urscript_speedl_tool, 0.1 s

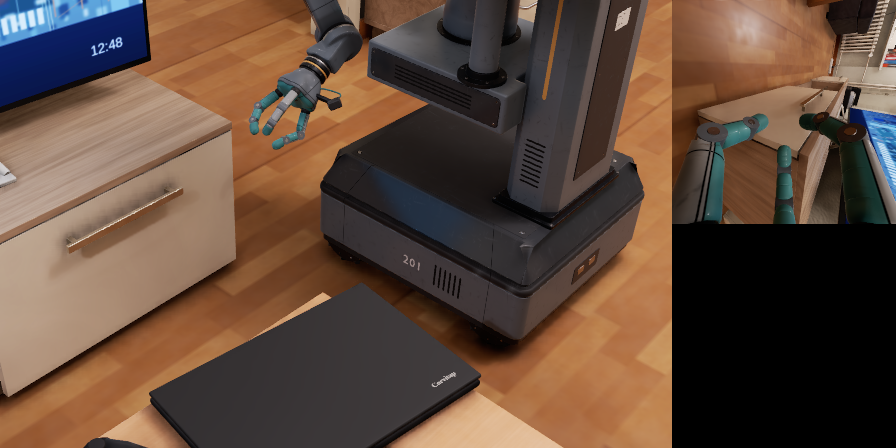R -103 987 1650, -54 50 -67, -66 -75 -3, 42, tips 0 -29 146, 25 14 147, -25 15 147. Camera 1327, 2 59 81, 100 -3 0

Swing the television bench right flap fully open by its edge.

speedl(in_tool([-0.028, -0.015, -0.001, -0.12, 0.01, 0.04]), a=5)
rq_move(180)
set_thumb([0.000, 0.000, 0.000])
set_index([0.000, 0.000, 0.000])
set_middle([0.000, 0.000, 0.000])
